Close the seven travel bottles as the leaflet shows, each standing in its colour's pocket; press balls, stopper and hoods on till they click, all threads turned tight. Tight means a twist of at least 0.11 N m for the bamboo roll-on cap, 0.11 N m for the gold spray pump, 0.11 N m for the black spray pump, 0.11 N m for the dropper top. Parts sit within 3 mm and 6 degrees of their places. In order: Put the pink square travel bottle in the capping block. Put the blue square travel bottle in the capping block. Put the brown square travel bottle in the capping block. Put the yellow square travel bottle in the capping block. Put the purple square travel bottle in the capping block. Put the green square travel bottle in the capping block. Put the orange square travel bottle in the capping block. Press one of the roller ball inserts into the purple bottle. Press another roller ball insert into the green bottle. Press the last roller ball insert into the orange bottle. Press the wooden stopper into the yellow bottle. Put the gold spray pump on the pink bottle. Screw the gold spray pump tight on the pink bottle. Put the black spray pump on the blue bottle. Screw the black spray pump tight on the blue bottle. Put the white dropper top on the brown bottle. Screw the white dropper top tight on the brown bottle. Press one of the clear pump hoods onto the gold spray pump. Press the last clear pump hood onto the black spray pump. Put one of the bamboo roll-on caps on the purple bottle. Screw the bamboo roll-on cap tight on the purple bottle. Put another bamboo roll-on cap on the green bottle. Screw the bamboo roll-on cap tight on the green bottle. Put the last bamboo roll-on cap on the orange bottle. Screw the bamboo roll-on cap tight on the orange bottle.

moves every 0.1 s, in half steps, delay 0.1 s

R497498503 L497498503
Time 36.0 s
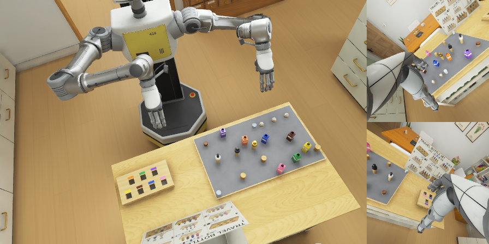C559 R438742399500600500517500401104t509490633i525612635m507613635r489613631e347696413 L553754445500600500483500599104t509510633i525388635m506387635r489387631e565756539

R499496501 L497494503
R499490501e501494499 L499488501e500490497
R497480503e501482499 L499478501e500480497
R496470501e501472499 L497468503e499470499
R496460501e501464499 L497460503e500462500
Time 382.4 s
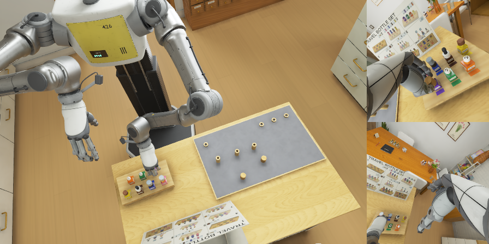C559 R402678338500600500506500400104t509490633i525612635m507613635r489613631e313630362 L420791354500600500467500594019t515469634i526433635m507434635r489457571e489698379

L499498499500548500500t501487497m500505498r500500497
L500498500500578500500t501488497m500506498r500500497e534446495
L500498500499602501500t501486496i498508498m500507497r500500497e542436498
L500500500500614503500t501484496i498509498r500500497
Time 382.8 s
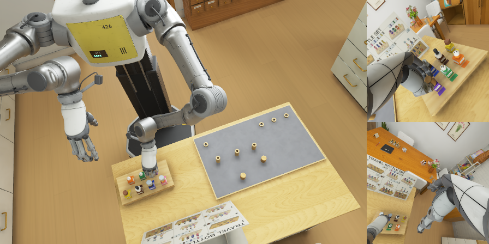C559 R402678338500600500506500400104t509490633i525612635m507613635r489613631e313630362 L420792354500600500506500600017t516467634i526433635m507434635r489457567e492692378

L501500501501618501500t501484495r500500497e541444505
L501500504501618501500t501484495r500499497
L500500503501618501500t501484495r500499497
L503500503501620501500t501484495
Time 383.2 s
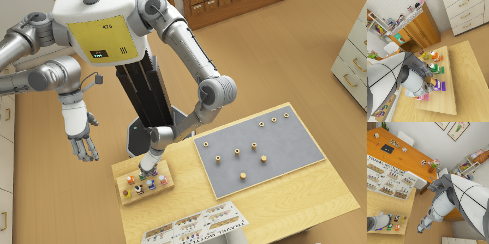C559 R402678338500600500506500400104t509490633i525612635m507613635r489613631e313631362 L419792354500600500577500563016t516466634i526434636m507434635r489456563e500681378

L504500502503620500500t501484495r500499498
L504502502503618500500t501484495
L500500503503616500500t501484495r500498499
L499500501501616499500t501484495
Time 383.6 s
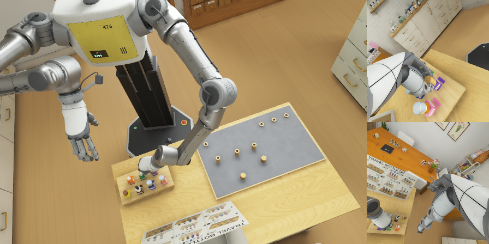C559 R402678338500600500505500400104t509490633i525612635m507613635r489613631e313631362 L420792354500600500599500484016t516466634i526434636m507434635r489455561e501685380

L499500501501618499500t501485496
L499500501501608499500t500493498i499504499m500503499
L500500503501592499500t500501500i500499500m500500501r500501500
L501500501501544499500m500499500
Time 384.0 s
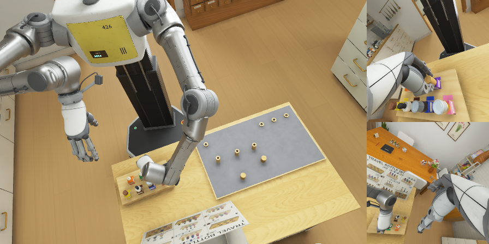C559 R402678338500600500505500400104t509490633i525612635m507613635r489613631e313630362 L420792354499600500559500419017t516467634i526433636m507434635r489453560e485688373

L501500501500482497500
L501500501500430497500t500501500i500499500m500499499
L503498503500400500500i500499500m500498500
L503498503500386500500t499503500i500496500m500496500
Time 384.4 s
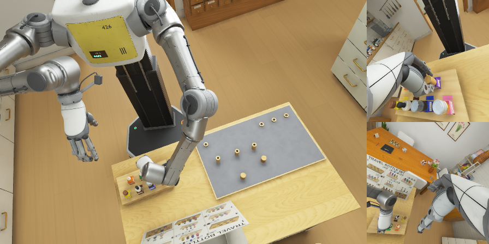C559 R402678338500600500506500400104t509490633i525612635m507613635r489613631e313630362 L420792353501600500573500432021t515469634i526431636m507432635r489454560e485688373

L500496503499382501500i500497500m500497500
L497496503499382501500t500501500r500500501
L497496503497382503500i500498500m500499500r500501505
L497496503497382503500i500499499m500499500r500502507
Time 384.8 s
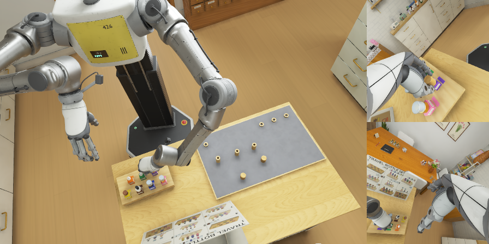C559 R402678338500600500505500400104t509490633i525612635m507613635r489613631e313630362 L420792354501600501600499508026t515471634i526428636m507429635r489455561e501685380

L497496503497382503500r500502507e484472483
L499496501499382501500m500499500r500501505
L500498503497382500500
L501500504499382499500e476568506
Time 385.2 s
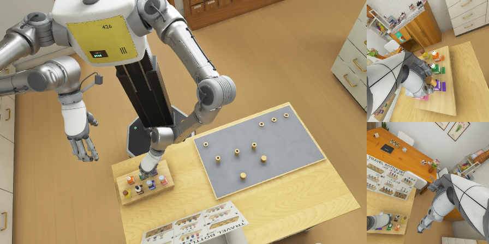C559 R402678338500600500505500400104t509490633i525612635m507613635r489613631e313630362 L419792353499600501561500579027t515471634i526427635m507428635r489457570e499680378

L501500507500382497500t500501500i500499500r500500501
L501500507499392496500t500497500i500503500m500503500r500500501e455576504
L498500507499410496500t501496500m500504500
L498498504499438496500i500504500m500504500e460542499
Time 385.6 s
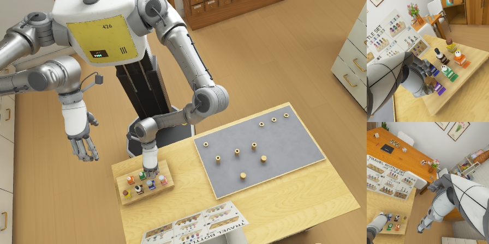C559 R402678338500600500506500400104t509490633i525612635m507613635r489613631e313630362 L420792354498600501486499599025t515470634i526428635m507429635r489457571e494693379

Lt501497500i500504500m500505500
L499498501497492497500t500500501i500504500m500504500
Lt500502500i499499500m500505500
Lt500495499i499501500m500501500
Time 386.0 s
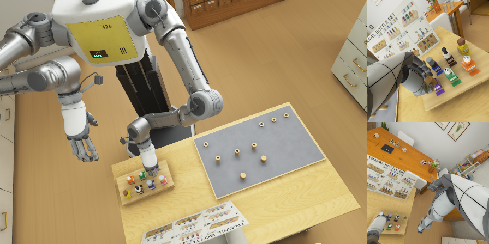C559 R402678338500600500506500400104t509490633i525612635m507613635r489613631e313630362 L420792354500600500467500594020t515469635i526432635m507434635r489457571e489699379

L499498501500514500500t502484495i499506498m499504497r500499498
L499500501500534500500t503476492i499511497m499508496r500500497
L499500501500558500500t502482494i499509497m500507497r500500497e526460495
L499500501500578500500t502480493i498512496m500508497r500500497
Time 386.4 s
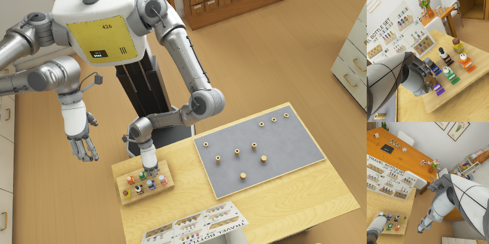C559 R402678338500600500506500400104t509490633i525612635m507613635r489613631e313630362 L420792354500600500482500598015t516465633i526432635m506436634r489456569e491697379

L501500501500584500500t502477492i497514495m500509496r500500497e535444497
L503500503501580501500t502474490i497515495m499510495r500500497
L500500503501574501500t503471488i497516494m499511494r500499497e525458501
L499500501501574501500t503471488m500511495r500499497
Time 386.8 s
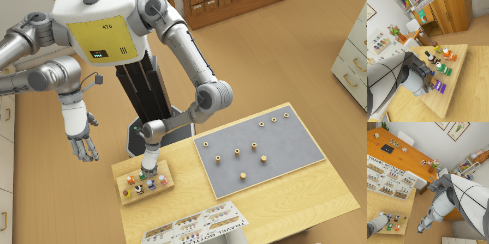C559 R402678338500600500506500400104t509490633i525612635m507613635r489613631e313631362 L420792354500600500538500593015t516465633i525432635m506436634r489456565e497687378

L499500501501574501500t502472488i498517494r500499497
L500500503501574501500t502472489
L501500504501572501500t502473489r500499498
L500500506501572501500t502473489
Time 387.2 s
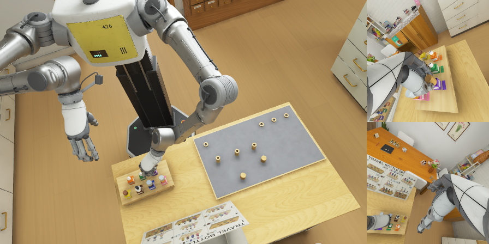C559 R402678338500600500506500400104t509490633i525612635m507613635r489613631e313630362 L420792353500600499579500562014t516464633i526432635m507436634r489455561e501681379

L500500506503574500500t502472489r499498499
L500502503503574500500t502472489
L500502503503574500500t502472489
L498500504501572501500t502472489e480530497
